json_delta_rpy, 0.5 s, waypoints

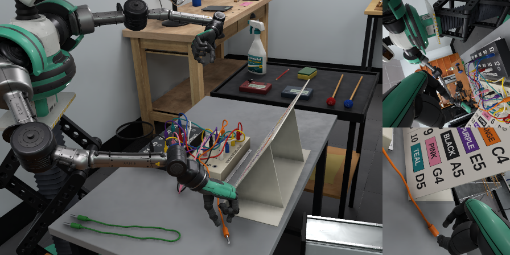R 591 -427 852, 7 -20 -98, 93 38 -1, 7, tips 15 31 124, 15 63 125, 6 44 74, -10 40 66, -21 39 60. L 562 202 1074, 26 -86 -43, 95 30 -1, 8, tips 15 -30 124, 15 -63 125, 6 -43 74, -10 -40 66, -22 -39 59. Base. Camera 580 -1249 1550, -6 89 -46, 100 3 -7

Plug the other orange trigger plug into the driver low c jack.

{"right": {"position": {"x": 5.1, "y": 2.8, "z": -40.3}, "rotation": {"roll": 0.0, "pitch": -0.3, "yaw": -6.4}, "grip": 0.09, "thumb": {"thumb_x": 0.1, "thumb_y": -0.7, "thumb_z": 0.0}, "index": {"index_x": -0.4, "index_y": 1.1, "index_z": 0.0}, "middle": {"middle_x": -0.1, "middle_y": -0.1, "middle_z": -0.1}, "ring": {"ring_x": 0.1, "ring_y": 0.0, "ring_z": 0.6}, "little": {"little_x": 0.3, "little_y": 0.2, "little_z": -0.2}}, "left": {"position": {"x": 0.1, "y": 0.2, "z": 0.0}, "thumb": {"thumb_x": -0.3, "thumb_y": 0.5, "thumb_z": 0.5}, "index": {"index_x": 0.0, "index_y": 0.2, "index_z": 0.5}, "middle": {"middle_x": -0.1, "middle_y": -0.1, "middle_z": -0.1}, "ring": {"ring_x": -0.1, "ring_y": 0.1, "ring_z": -0.6}, "little": {"little_x": 0.5, "little_y": -0.8, "little_z": -0.6}}, "base": {"forward": 0.1, "left": 0.0, "turn_left": 0.0}}
